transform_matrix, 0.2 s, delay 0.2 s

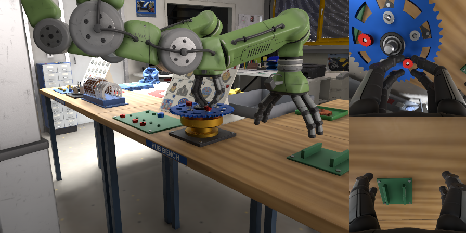R 459 -402 961, 0 -1 -100, 16 99 -1, 126, tips 19 -81 143, 18 80 143, -18 81 143, -18 -81 143. L 495 -114 987, 0 0 -100, 36 -93 0, 13, tips 19 14 146, 18 -14 147, -18 -14 147, -18 14 147. Base. Camera -272 -695 1183, 70 67 -25, 69 -72 -3
right matrix: -0.987 0.163 0.003 0.459 0.163 0.987 -0.006 -0.402 -0.004 -0.006 -1.000 0.961; gripper: 0.126; thumb: 0.019 -0.081 0.143; index: 0.018 0.080 0.143; middle: -0.018 0.081 0.143; ring: -0.018 -0.081 0.143
left matrix: 0.933 0.359 0.004 0.495 0.359 -0.933 -0.002 -0.114 0.003 0.004 -1.000 0.987; gripper: 0.013; thumb: 0.019 0.014 0.146; index: 0.018 -0.014 0.147; middle: -0.018 -0.014 0.147; ring: -0.018 0.014 0.147
base: 0.000 0.000 0.000

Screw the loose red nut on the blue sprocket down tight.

right matrix: -0.987 0.164 0.003 0.459 0.164 0.987 -0.008 -0.402 -0.005 -0.007 -1.000 0.961; index: 0.018 0.081 0.142; ring: -0.018 -0.080 0.143
left matrix: 0.526 0.850 0.001 0.499 0.850 -0.526 0.002 -0.119 0.003 0.000 -1.000 0.997; gripper: 0.030; thumb: 0.019 0.023 0.147; index: 0.018 -0.023 0.147; middle: -0.018 -0.023 0.147; ring: -0.018 0.023 0.147
